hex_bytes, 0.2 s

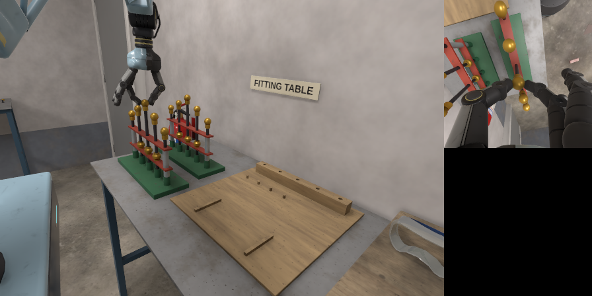R -278 160 884, -5 100 -2, -92 -5 -39, 19, tips 0 -22 175, 30 95 176, 0 21 177, -30 99 175. Camera 466, 1 36 93, 100 -4 0

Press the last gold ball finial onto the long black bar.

800800800800800800DB98007718218008008008008C5844800800800
